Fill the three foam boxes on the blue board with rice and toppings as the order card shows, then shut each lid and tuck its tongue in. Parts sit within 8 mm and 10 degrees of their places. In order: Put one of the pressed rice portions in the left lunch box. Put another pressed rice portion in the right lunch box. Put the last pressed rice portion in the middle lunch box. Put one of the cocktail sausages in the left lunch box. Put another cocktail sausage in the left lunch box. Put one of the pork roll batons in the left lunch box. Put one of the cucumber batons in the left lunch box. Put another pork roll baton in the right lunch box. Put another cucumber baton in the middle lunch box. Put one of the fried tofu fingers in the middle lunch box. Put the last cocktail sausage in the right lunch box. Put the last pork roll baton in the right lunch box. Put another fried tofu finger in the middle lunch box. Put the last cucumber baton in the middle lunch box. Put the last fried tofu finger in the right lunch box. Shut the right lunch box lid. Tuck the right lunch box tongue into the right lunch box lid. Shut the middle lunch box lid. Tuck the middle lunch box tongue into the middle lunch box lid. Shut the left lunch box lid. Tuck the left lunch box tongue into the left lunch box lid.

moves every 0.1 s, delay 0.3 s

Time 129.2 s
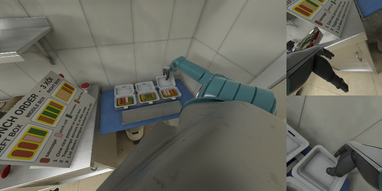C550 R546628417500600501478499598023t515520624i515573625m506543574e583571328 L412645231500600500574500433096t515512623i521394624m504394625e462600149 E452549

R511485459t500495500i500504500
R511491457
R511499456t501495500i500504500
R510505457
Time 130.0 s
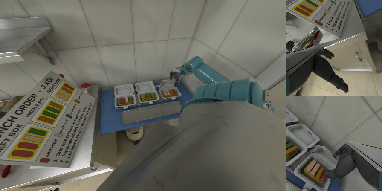C550 R553615385499600501478499598037t515511624i515582625m506543574e599575301 L412645231500600500574500433096t515512623i521394624m504394625e463600149 E452549

R500495497t500494500i500506500
R498488508
R496491516
R496502518
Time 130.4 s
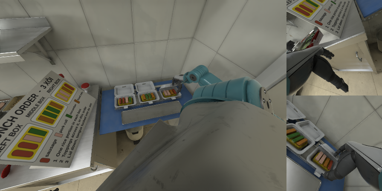C550 R555619374499600500478499598044t515506624i515587625m506543574e600577289 L412645231500600500574500433096t515512623i521394624m504394625e463600149 E452549

R496513516e497499514
R498521508501500500500
R502526493503500500500
R504527483505500501500
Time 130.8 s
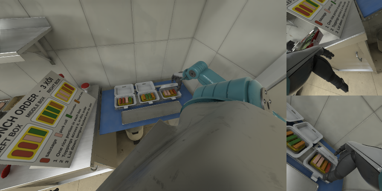C550 R554617379499600500478500598050t515502624i515591625m506543574e600576295 L412645231500600500574500433096t515512623i521394624m504394625e463600149 E452549

R504524483508500502500
R503521487509500502500
R502517490511500502500
R502514492511500502500
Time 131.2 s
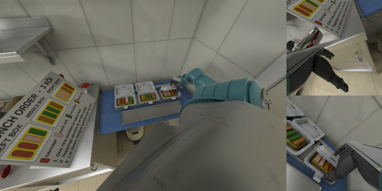C550 R554626378499600503478496597050t515502624i515592625m506543574e598580290 L412645231500600500574500433096t515512623i521394624m504394625e463600149 E452549

R502511494511500503500
R501510495510500503500
R501509496509500502500
R500508497509500502500
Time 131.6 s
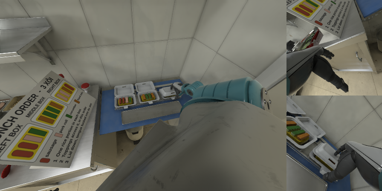C550 R555634374496598518478482596050t515502624i515592625m506543574e595585277 L412645231500600500574500433096t515512623i521394624m504394625e463600149 E452549

R500508498508500502500
R500506498507500501500
R501504499505500501500
R501503499
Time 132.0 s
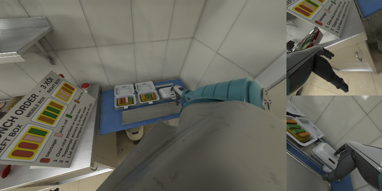C550 R555637373492595531479468592050t515502624i515592625m506543574e591589269 L412645231500600500574500433096t515512623i521394624m504394625e463600149 E452549

hold
hold
hold
R500499502501500500500t500502500i500497500
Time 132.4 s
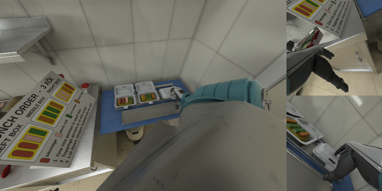C550 R556639372491592538479461590050t515502624i515592625m506543574e589591266 L412645231500600500574500433096t515512623i521394624m504394625e463600149 E452549

R499498503t500506501i500493501m500500499
R499498504t500511501i500489501m500500497
R499498504t500508500i500492500
R500498504499501500500t500508500i500492500m500500497
R500498504t500506499i500494499m500500497
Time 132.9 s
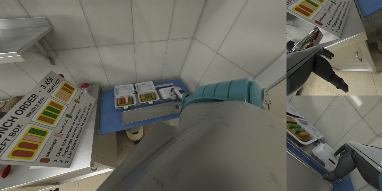C550 R555639373491592539479460589046t515505625i515588626m506543574e588591266 L412645231500600500574500433096t515512623i521394624m504394625e463600149 E452549

R499498504498500499500t500510499i500490499m500500497
R499498504497500499500t500510499i501490499m500500497
R499498504496500499500t500510499i501490499m500500497
R499498504496500499500t500509499i501490499m500500497
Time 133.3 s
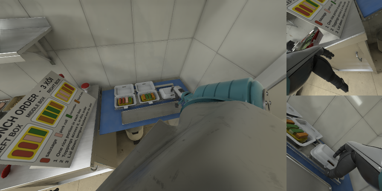C550 R555638375491592538480461590032t515514625i515579625m506544570e588591267 L412645231500600500574500433096t515512623i521394624m504394625e463600149 E452549

R499498503497500499500t501507499i501491499m500500497
R499498503498500500500t500503500i500495500m500501498
R499499503t500504500i500496500m500501500
Rt500505500i500497500
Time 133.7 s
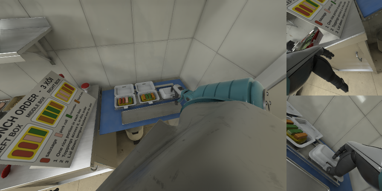C550 R555637376493594533479466592019t515524624i516571625m506544566e590591271 L412645231500600500574500433096t515512623i521394624m504394625e463600149 E452549

Rt500503500i500499500
Rt500502500i500501500
Rt500500499i500502500m500499502
Rt500499500m500499503
Ri500502500m500499503
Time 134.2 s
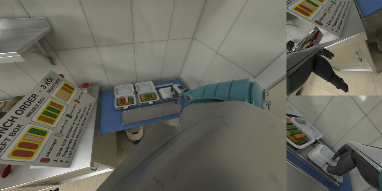C550 R555636377493594532480467592015t515525624i516566625m506545565e590590272 L412645231500600500574500433096t515512623i521394624m504394625e463600149 E452549

R500497500t500499500i500502500m500500503
R501491498t500497500i499504500m500500503
R499485498t500496500i499505500m500500505
R496479501499500500500t500495500i499505500m500500505
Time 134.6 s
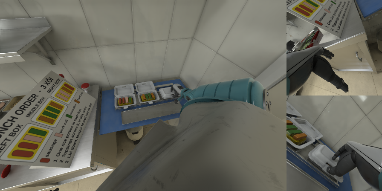C550 R555636377493594532479467592017t515524624i516569625m506543568e590590272 L412645231500600500574500433096t515512623i521394624m504394625e463600149 E452549

R485480510497500499500t500501500i500501500m500500503
R468488522494500499500t501507500i501495500m500501500
R454495532493499498500t500503500i500499500m500500501e482514556
R448499537492500498500t500502500i500497500m500500501
